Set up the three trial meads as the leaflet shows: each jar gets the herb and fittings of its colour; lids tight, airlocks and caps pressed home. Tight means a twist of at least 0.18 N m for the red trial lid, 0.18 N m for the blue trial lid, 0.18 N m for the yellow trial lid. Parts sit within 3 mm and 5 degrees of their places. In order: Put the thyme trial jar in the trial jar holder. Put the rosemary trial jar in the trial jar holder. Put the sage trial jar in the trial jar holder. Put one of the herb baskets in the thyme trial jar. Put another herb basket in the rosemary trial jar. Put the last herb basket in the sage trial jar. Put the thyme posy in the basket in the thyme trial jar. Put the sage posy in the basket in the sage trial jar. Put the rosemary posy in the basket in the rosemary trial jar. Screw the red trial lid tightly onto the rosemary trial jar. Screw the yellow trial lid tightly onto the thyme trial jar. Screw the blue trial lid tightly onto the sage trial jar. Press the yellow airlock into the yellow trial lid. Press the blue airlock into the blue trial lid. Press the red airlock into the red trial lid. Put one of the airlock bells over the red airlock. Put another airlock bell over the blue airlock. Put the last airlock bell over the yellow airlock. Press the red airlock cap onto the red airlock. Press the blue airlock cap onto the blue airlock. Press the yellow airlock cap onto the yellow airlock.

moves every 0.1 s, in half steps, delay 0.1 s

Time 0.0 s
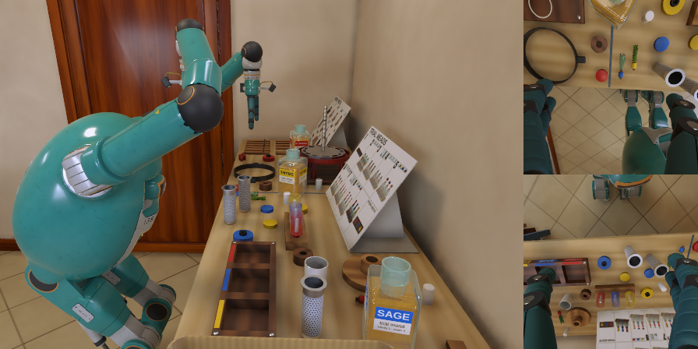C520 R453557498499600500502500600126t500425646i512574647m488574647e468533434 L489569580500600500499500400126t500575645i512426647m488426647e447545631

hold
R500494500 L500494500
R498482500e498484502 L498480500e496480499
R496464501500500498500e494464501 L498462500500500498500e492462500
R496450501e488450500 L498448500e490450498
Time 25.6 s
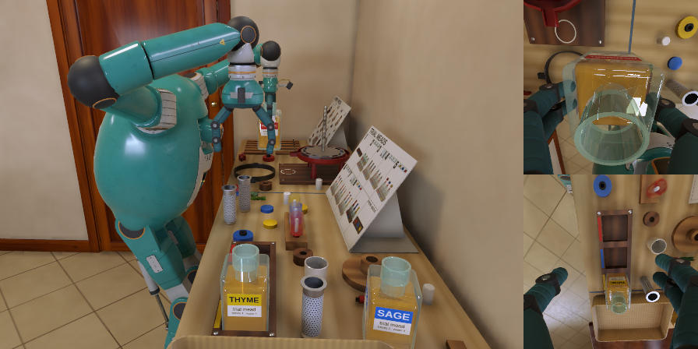C520 R489558452500600500600500499101t500440645i512559647m488559647e421520424 L505568594500600500497500400082t500550646i512452647m488452647e488517666

B498482500
B498479500
B498477500
B498475500
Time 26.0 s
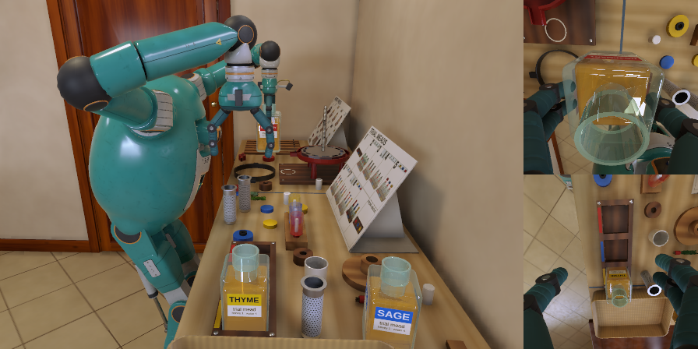C520 R488558443500600500600500499101t500440645i512559647m488559647e420520413 L504568585500600500497500400082t500550646i512452647m488452647e487517655

B498473500
B498472500
B498470500
B497468500
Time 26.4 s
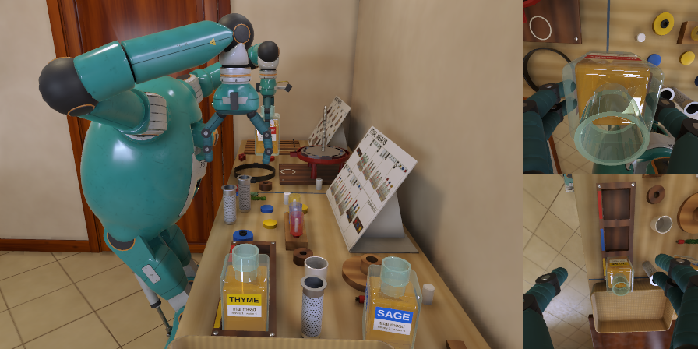C520 R487558432500600500600500499101t500440645i512559647m488559647e419520405 L503568575500600500497500400082t500550646i512452647m488452647e486517647

B497467500
B497465500
B497464500
R500500500 B497463500
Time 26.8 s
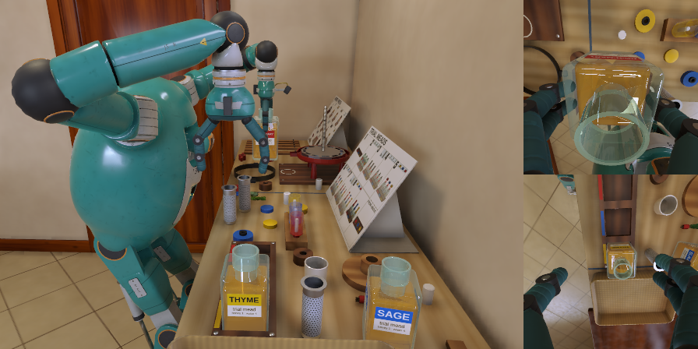C520 R485558418500600500600500499101t500440645i512559647m488559647e418520390 L501568560500600500497500400082t500550646i512452647m488452647e484517632

B497462500
B497461500
B497461500
B497460500
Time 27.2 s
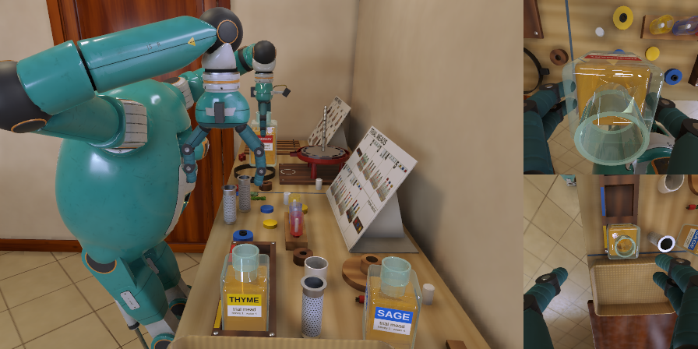C520 R483558401500600500600500499101t500440645i512559647m488559647e416520373 L499568544500600500497500400082t500550646i512452647m488452647e482517615

B497460500
B497460500
B497461500
B497461501
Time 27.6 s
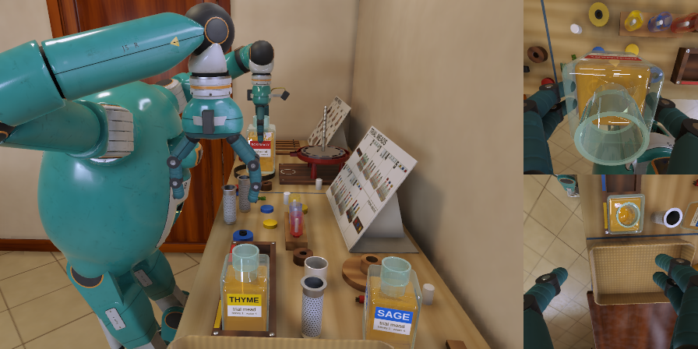C520 R481558384500600500600500499101t500440645i512559647m488559647e414520356 L498568526500600500497500400082t500550646i512452647m488452647e480517598

B497460501
B497461500
B497462500
B497463500
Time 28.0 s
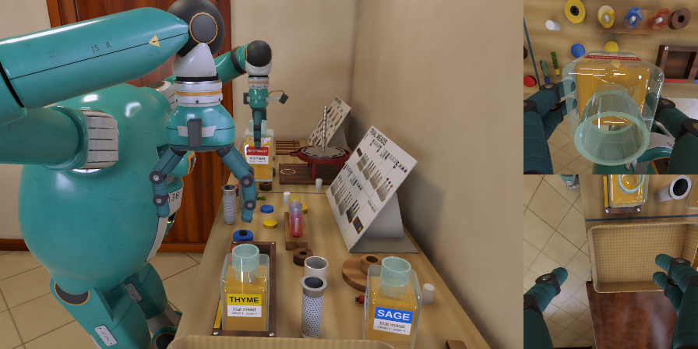C520 R480558367500600500600500500101t500440645i512559647m488559647e413520339 L496568509500600500497500400082t500550646i512452647m488452647e478517581

B497464500
B497465500
B497467500
B498468500
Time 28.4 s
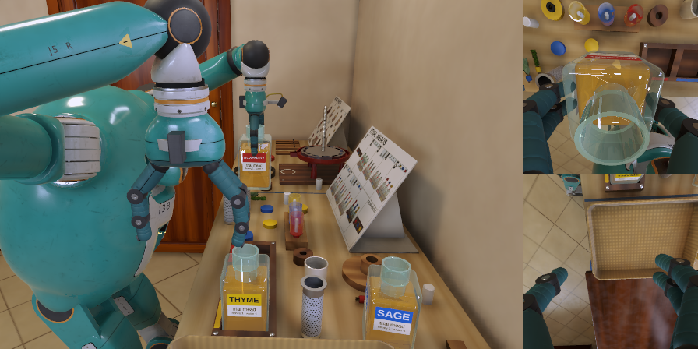C520 R478558351500600500600500500101t500440645i512559647m488559647e411520323 L494568493500600500497500400082t500550646i512452647m488452647e477517565

B498469500
B498471500
B498474500
B498476500
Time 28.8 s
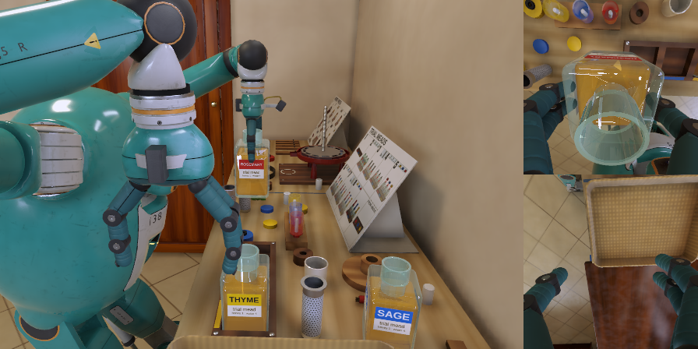C520 R477558336500600500600500500101t500440645i512559647m488559647e409520307 L493568478500600500497500400082t500550646i512452647m488452647e475517549

B498477500
B498479500
B498482500
B499484500
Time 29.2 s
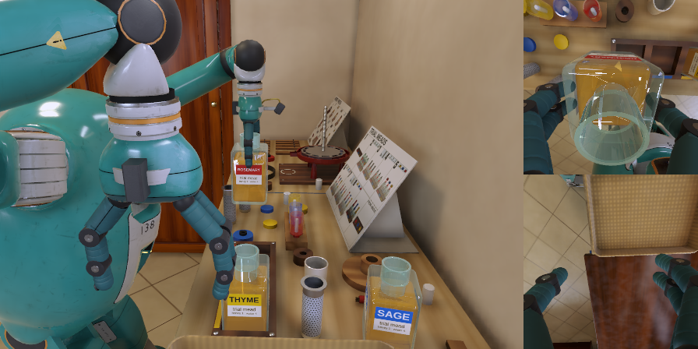C520 R475558326500600500600500500101t500440645i512559647m488559647e408520298 L491568469500600500497500400082t500550646i512452647m488452647e474517540

B499486500
B499489500
B499492500
B500494500
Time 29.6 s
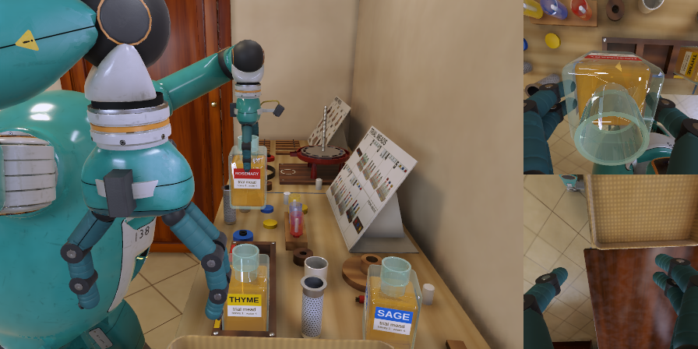C520 R475558321500600500600500500101t500440645i512559647m488559647e408520293 L491568464500600500497500400082t500550646i512452647m488452647e474517535

B500496500
hold
hold
hold
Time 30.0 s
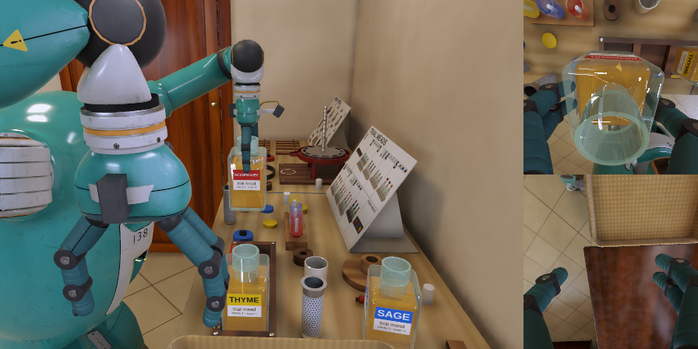C520 R475558319500600500600500500101t500440645i512559647m488559647e408520292 L491568462500600500497500400082t500550646i512452647m488452647e474517534

L497500493
L497510485
L498526481500498500500
L497540483
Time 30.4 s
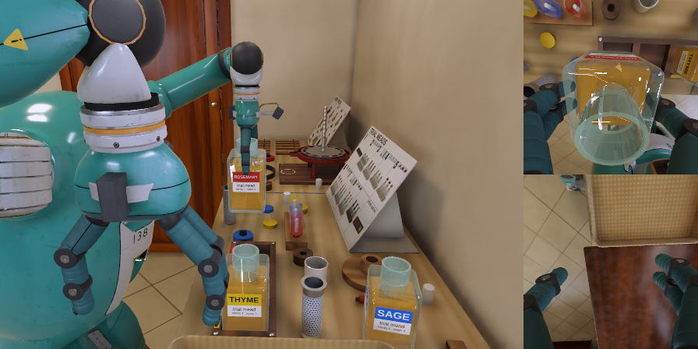C520 R475558319500600500600500499101t500440645i512559647m488559647e408520292 L491571460500600500497500400082t500550646i512452647m488452647e476518532

L498554491
L498564498
L500568500
L498566500
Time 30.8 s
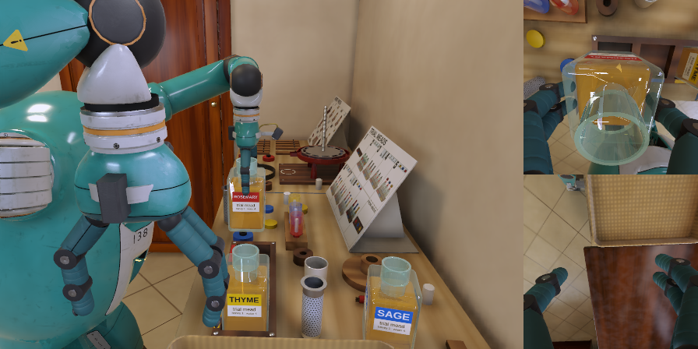C520 R475558320500600500600500500101t500440645i512559647m488559647e408520292 L490585458500600500498500400082t500550646i512452647m488452647e479526531

L498550498498500500500e506522501
L498532500e502512500
L498510500e500504500
hold
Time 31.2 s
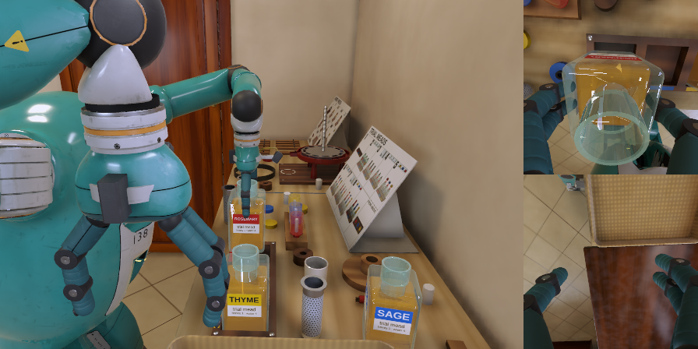C520 R475558319500600500600500500101t500440645i512559647m488559647e408520292 L490595458500600500498500400082t500550646i512452647m488452647e480530532

hold
L500494500
L502496498
L513504495
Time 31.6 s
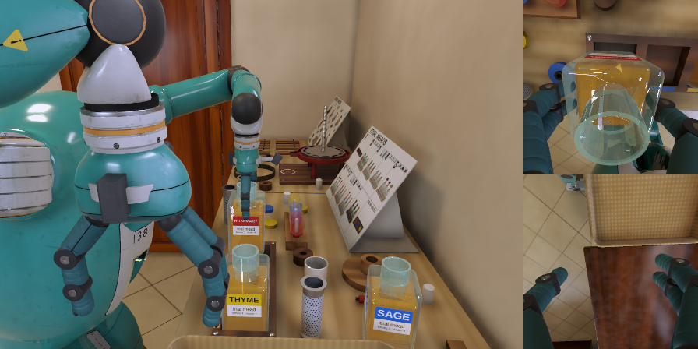C520 R475558319500600500600500500101t500440645i512559647m488559647e408520292 L490596458500600500498500400082t500550646i512452647m488452647e480530531

L523516488
L516530491
L505536497
L500528500
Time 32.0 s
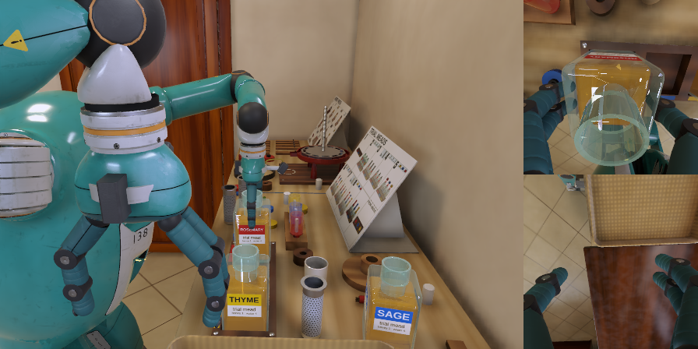C520 R475558319500600500600500500101t500440645i512559647m488559647e408520292 L494603457500600500498500400082t500550646i512452647m488452647e482534529

L498520500
L498508500
L498502500
L500500500
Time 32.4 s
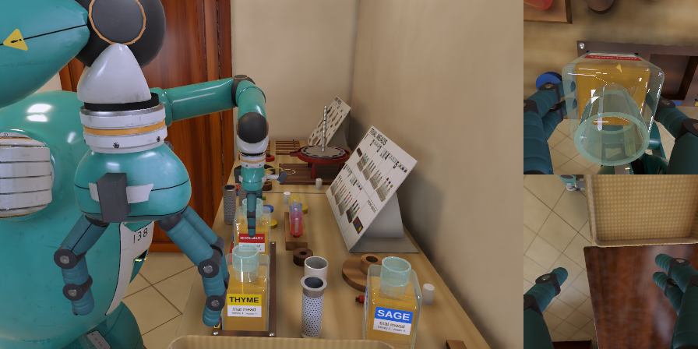C520 R475558319500600500600500499101t500440645i512559647m488559647e408520292 L494607457500600500498500400082t500550646i512452647m488452647e482536529

hold
hold
L500494500
hold
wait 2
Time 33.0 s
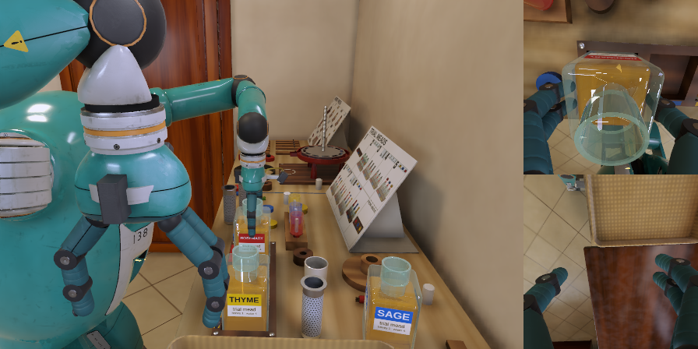C520 R475558319500600500600500500101t500440645i512559647m488559647e408520292 L494606457500600500498500400082t500550646i512452647m488452647e483537529

L500494500
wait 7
R512486513500502500500t500497500i500503500m500503500 Lt500472496i500525497m500525497
R529476526 L500500500t500489500i500510500m500510500
R556488546500504500500m500503500 Lt500501500i500499500m500499500
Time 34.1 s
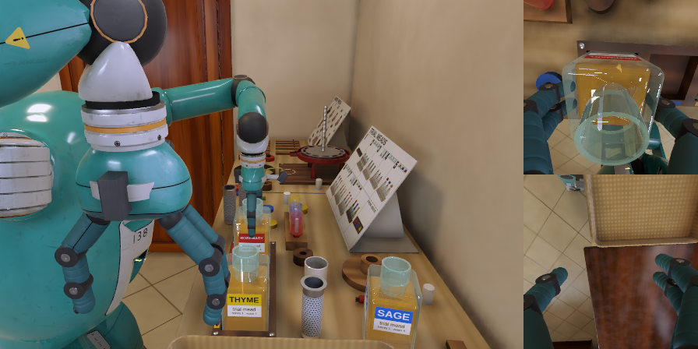C520 R476556321500600500600500499104t500439645i512560647m488560647e413520292 L494606457500600500498500400082t500551646i512452647m488452647e482537529

R575506564500506500500 Lt500502500i500498500m500498500
R583518572500506500500 Lt500503500i500497500m500497500
R583520572500504500500 L500496500t500503500i500496500m500496500
R581520571500504500500 L498478500t500509500i500491500m500491500
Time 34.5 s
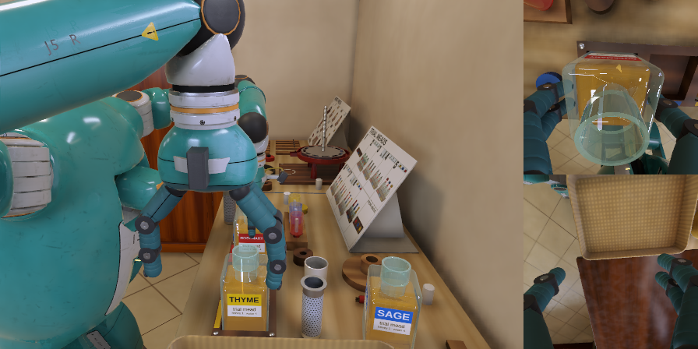C520 R492558335500600500600500495107t500437645i512561647m488562647e436520295 L494606457500600500498500400088t500554646i512449647m488449647e482536529

R581520571500506498500e598504538 L498454500t500507500i500493500m500493500
R580522571500506498500e589500546 L500428502t500504500
R580522571500506498500e585504552 L501408504
R581522571500506498500 L497402514
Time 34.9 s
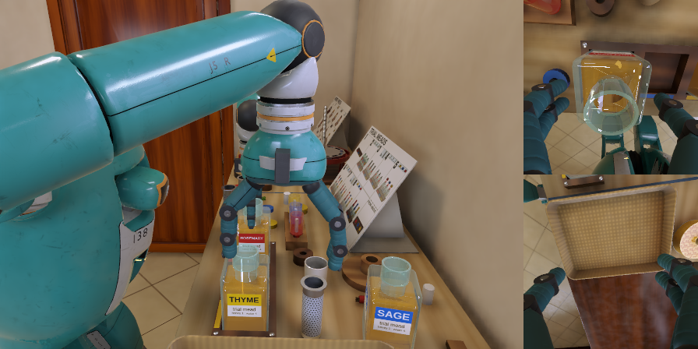C520 R508562349499600500600501491107t500437645i512561647m488562647e452521302 L494597457500600500498500400102t500560646i512442647m488442647e481531530

R581524571500506498500 L494410529
R581524571500504498500 L491432557
R580524571500504498500 L485454583
R581524573500506498500 L481464596
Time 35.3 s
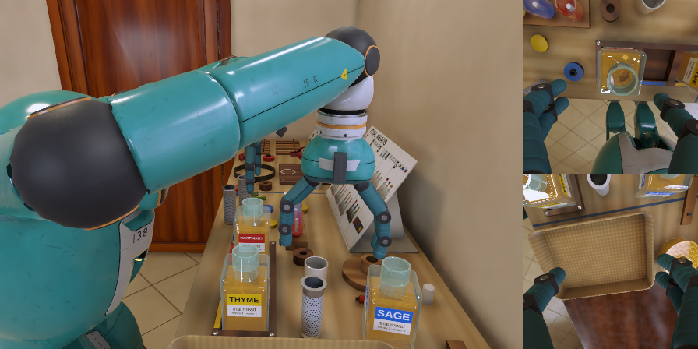C520 R526567364499600500599501487107t500437645i512561647m488562647e470524316 L493578463500600499498499400101t500560646i512442647m488442647e474523536

R580524571500506498500 L481466596
R580526569500504498500 L482466598502500500500
R580528567498504498500 L483466595
R576530566498506498500 L482468590
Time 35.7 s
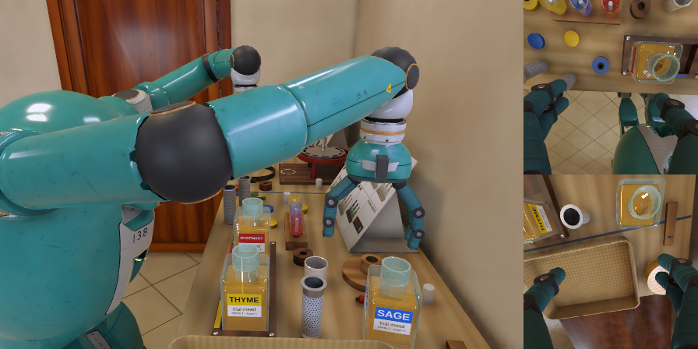C520 R543573380499600500599501483107t500437645i512561647m488562647e484527336 L488571484500600499498499400101t500560646i512442647m488442647e456521551

R571530563500506498500 L483470586
R554536548 L484468589
R533544527500502498500 L483466593
R516534509 L483466595
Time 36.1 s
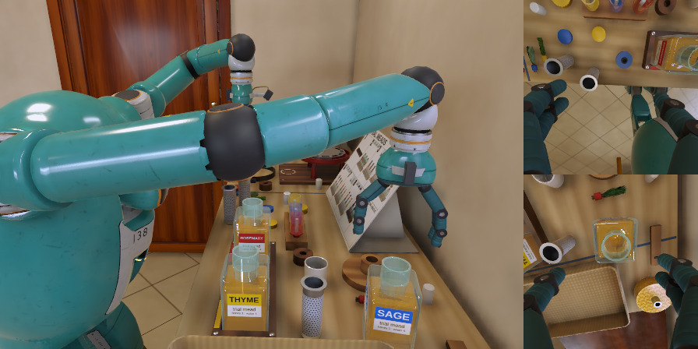C520 R558582394499600500598501479107t500437645i512561647m488562647e491533363 L484563507500600500498500400101t500560646i512442647m488442647e432520560

R508516502 L481466594
R502502500 L484472580
L489478563
L494486540
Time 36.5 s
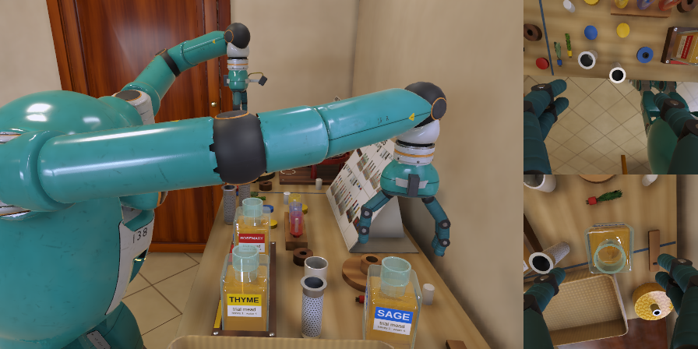C520 R560585395500600500598500479107t500437645i512561647m488562647e492534365 L480557524500600499498499400102t500560646i512442647m488442647e420519562

hold
hold
hold
hold
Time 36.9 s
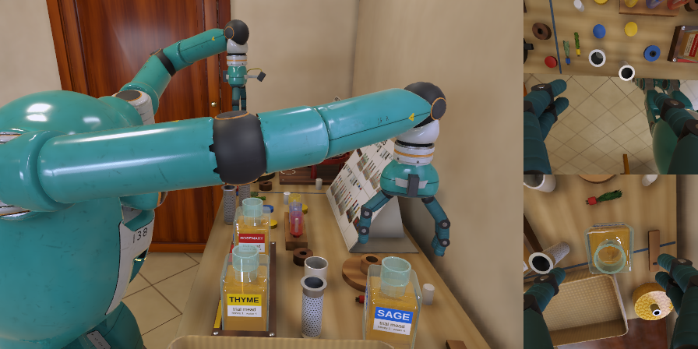C520 R560585394500600500598500479107t500437645i512561647m488562647e492534364 L480555529500600500498500400102t500560646i512442647m488442647e417519562

R500522502
R500550502e502518488
R500580500498498500500
R500592500
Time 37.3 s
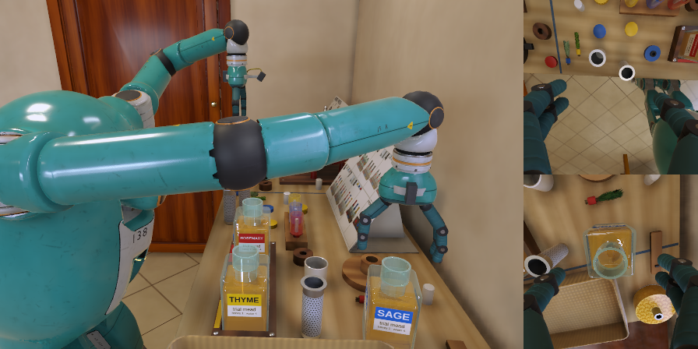C520 R560590395500600500598500479107t500437645i512561647m488562647e492536363 L480555529500600500498500400102t500560646i512442647m488442647e417519562

R502582500
R502560500
R500540500
R500526500
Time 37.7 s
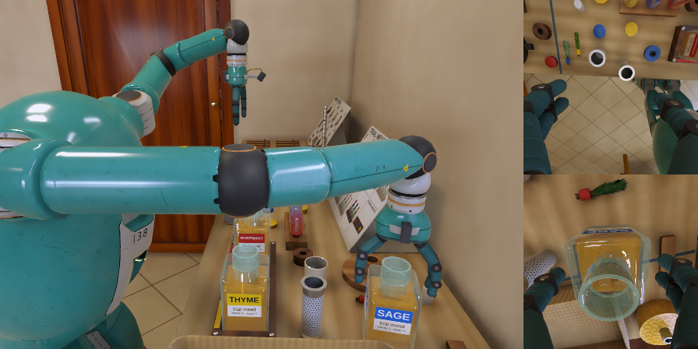C520 R560607395500600499598500480107t500437645i512561647m488562647e492545362 L480555529500600500498500400102t500560646i512442647m488442647e417519562

R500512500
hold
hold
hold
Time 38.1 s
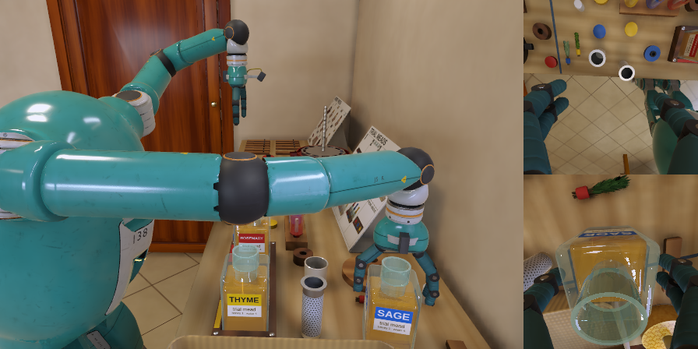C520 R560611395500600500598500480107t500437645i512561647m488562647e492547362 L480555529500600500498500400102t500560646i512442647m488442647e417519562

Rt500511500i500492500m500492500
Rt500514500i500489500m500489500
Ri500489500m500489500
Ri500489500m500489500
Rt500493500i500501500m500501500
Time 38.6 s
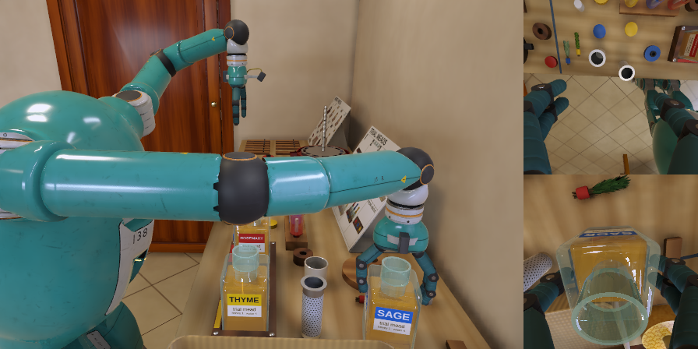C520 R559611395500600500598500480086t500448645i512551647m488551647e492547362 L480555529500600500498500400102t500560646i512442647m488442647e417519562

Rt500503501i500495500m500495500
Rt500519501i500485500m500486500
Rt500538495i500470496m500470496
Rt500536494i500471496m500471496
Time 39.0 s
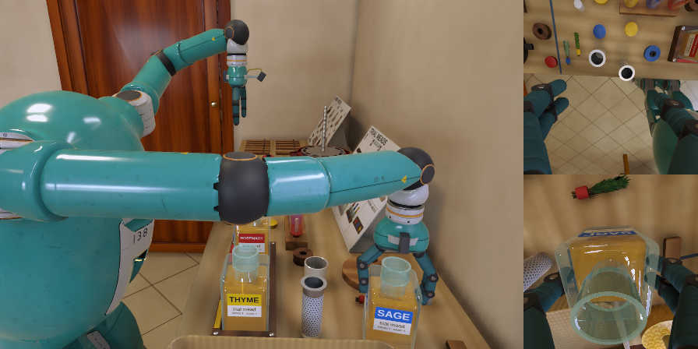C520 R560611395500600500598500480083t500448646i512548647m488548647e492547362 L480555529500600500498500400102t500560646i512442647m488442647e417519562

Rt500536493i500469495m500470495
hold
hold
R500484500
R500456500
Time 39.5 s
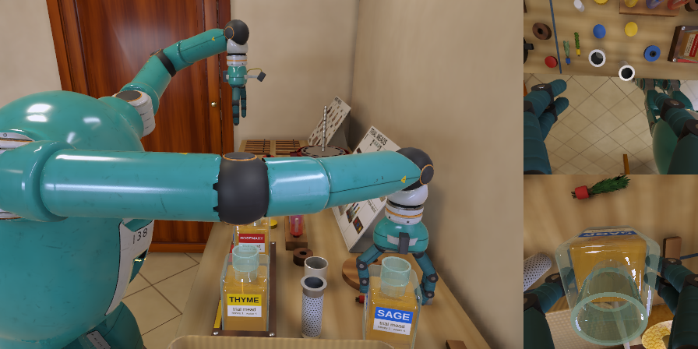C520 R560611395501600499598499480081t500449645i512548647m488547647e492547362 L480555529500600500498500400102t500560646i512442647m488442647e417519562

R500420502502498500500
R495386503502496500500
R482382511500494500500e495438495
R465392522500494500500e491440482
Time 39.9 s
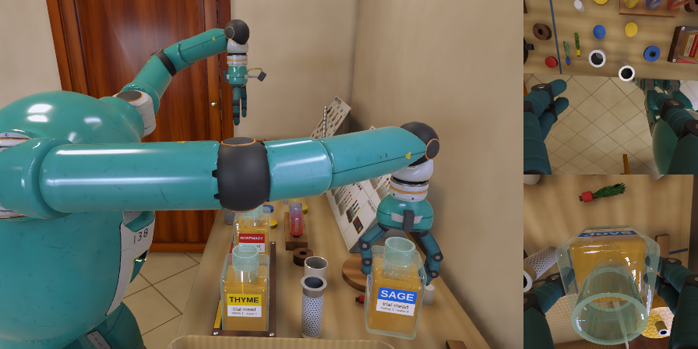C520 R559594395500600500598500482081t500449645i512548647m488547647e492537361 L480555529500600500498500400102t500560646i512442647m488442647e417519562

R447412532500494502500e487450473
R430426543500494500500e488458469
R418444551500494500500e487466471
R413454556500494502500e490472480
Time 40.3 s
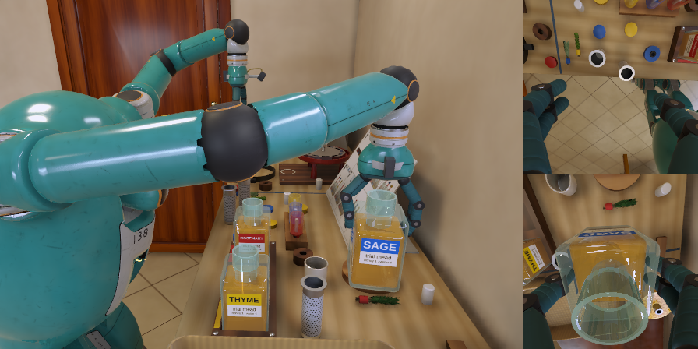C520 R549578401501600500599499486081t500449645i512548647m488547647e490529356 L480555529500600500498500400102t500560646i512442647m488442647e417519562

R413460558502494502500e492474490
R413464558502494502500e493478496
R410462560500494500500e493474505
R409470559500494502500e496478511
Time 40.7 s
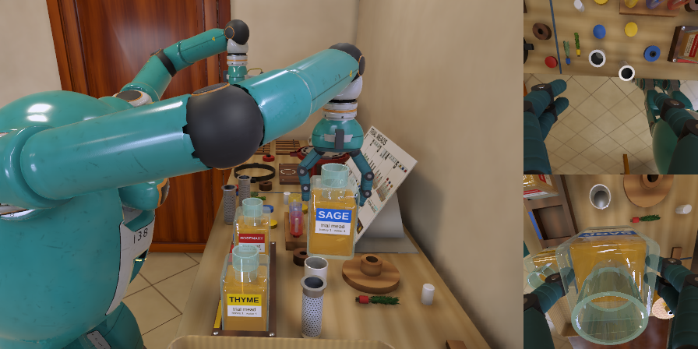C520 R530570414501600500600499491081t500449645i512547647m488547647e488524352 L480555529500600500498500400102t500560646i512442647m488442647e417519562

R409472559502494502500e496478518
R410474560502494502500e497478524
R425492550500494502500e501488527
R453518531e505506515
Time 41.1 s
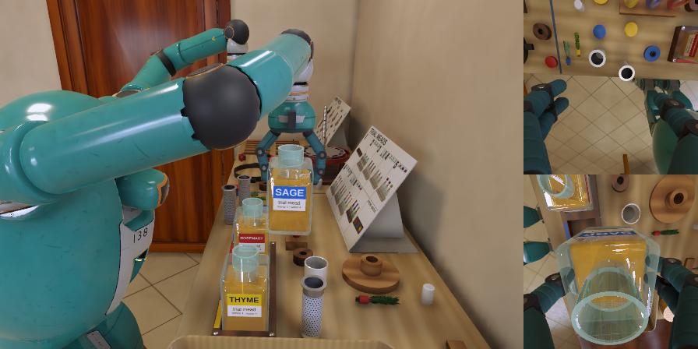C520 R510565426500600500600500495081t500449645i512547647m488547647e487519356 L480555529500600500498500400102t500560646i512442647m488442647e417519562

R478522516500498500500e503510505
R493512505e502506500
Re498498498
hold
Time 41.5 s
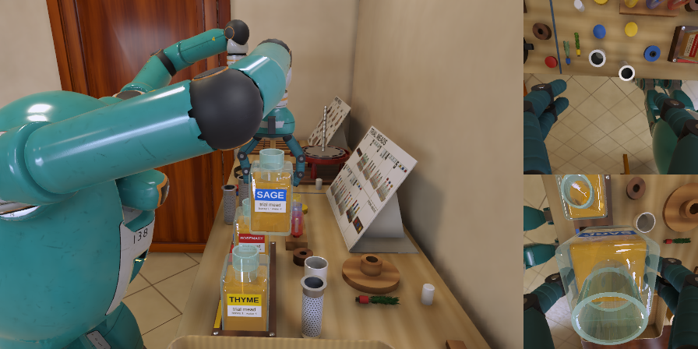C520 R504569431500600500600500497081t500449645i512547647m488547647e488520358 L480555529500600500498500400102t500560646i512442647m488442647e417519562

hold
hold
B499500500
B491497501
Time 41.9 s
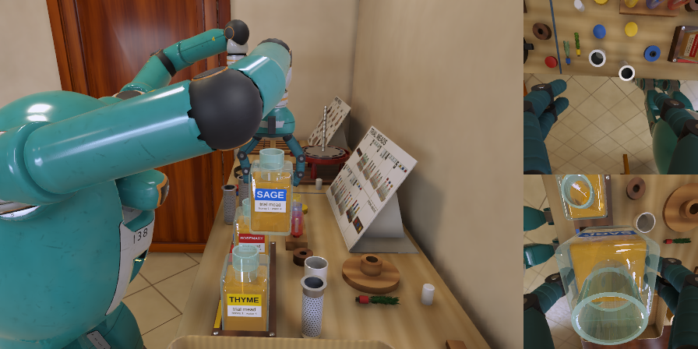C520 R504569431500600500600500497081t500449645i512547647m488547647e488521358 L480555529500600500498500400102t500560646i512442647m488442647e417519562

B480492502
B472489503
B474490503
B486495501
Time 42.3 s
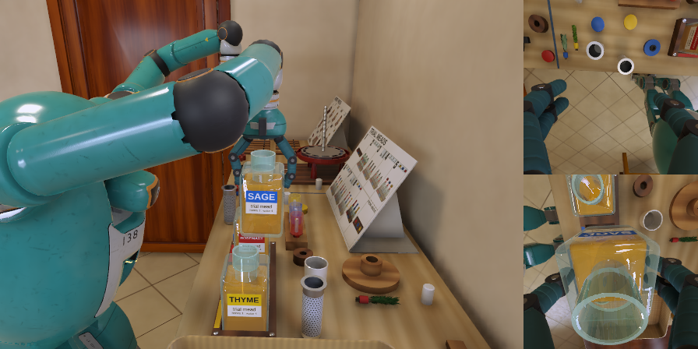C520 R497569429500600500600500498081t500449645i512547647m488547647e481521356 L472555527500600500499500400102t500560646i512442647m488442647e409519560

hold
hold
hold
hold
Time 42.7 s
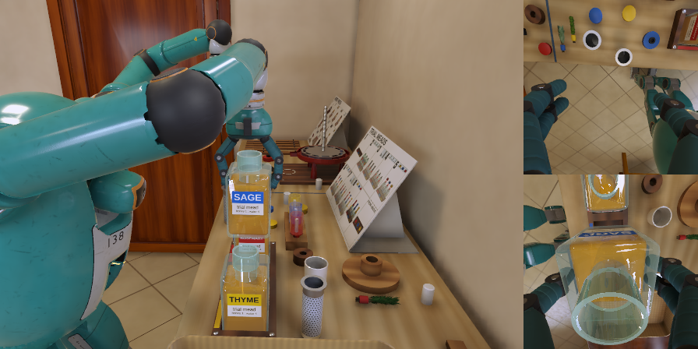C520 R494570428500600500600500498081t500449645i512548647m488547647e478521355 L469555526500600500499500400102t500560646i512442647m488442647e406519559

hold
hold
hold
hold
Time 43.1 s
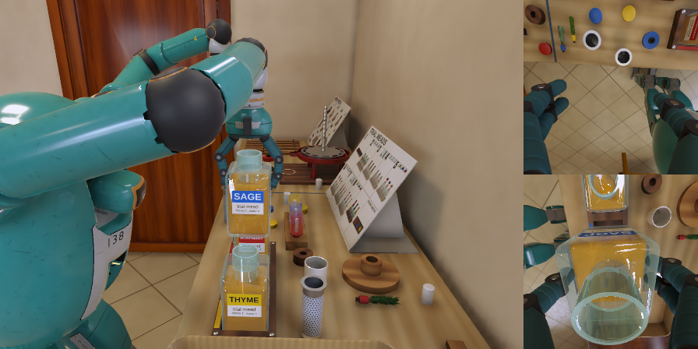C520 R492569428500600500600500498081t500449645i512547647m488547647e478521355 L468555525500600500499500400102t500560646i512442647m488442647e406519559

hold
R494522499
R494552499
R496568499
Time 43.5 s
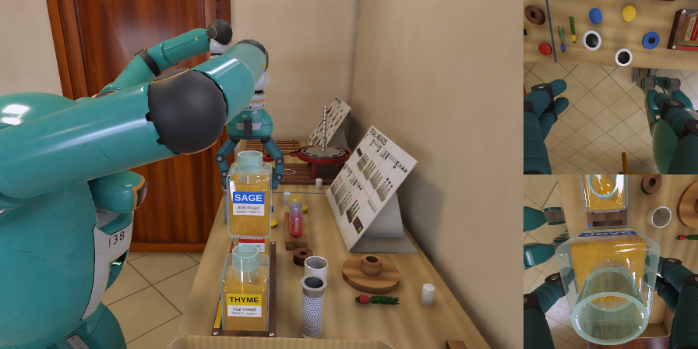C520 R492573428500600500600500498081t500449645i512547647m488547647e479524354 L468555525500600500499500400102t500560646i512442647m488442647e406519559

R500566500
R500568500
R498566500
R498550502
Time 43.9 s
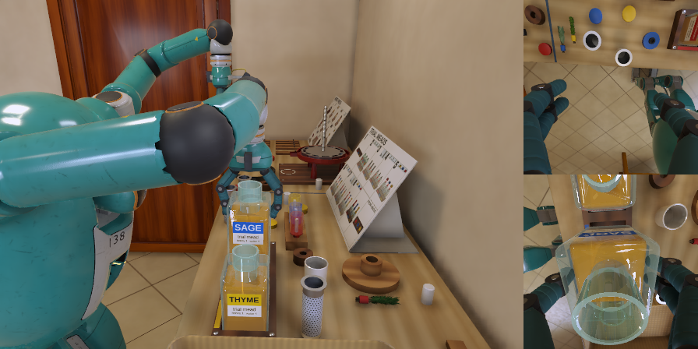C520 R492588428500600500600500498081t500449645i512547647m488547647e480531353 L468555525500600500499500400102t500560646i512442647m488442647e406519559

R500532502
R500510500
hold
R500492500
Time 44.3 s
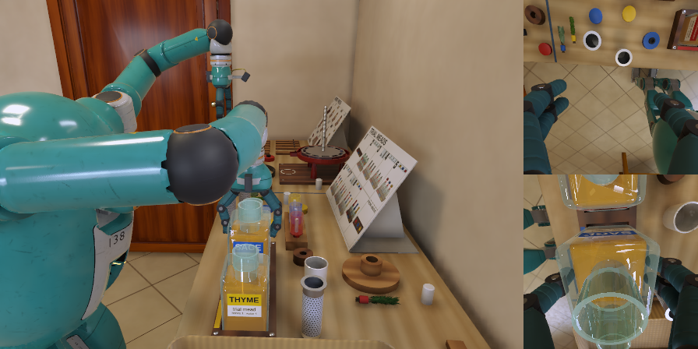C520 R492597428500600500600500498081t500449645i512547647m488547647e481536353 L468555525500600500499500400102t500560646i512442647m488442647e406519559

hold
hold
R497504504498498500500e501496506
R494516507e502504511
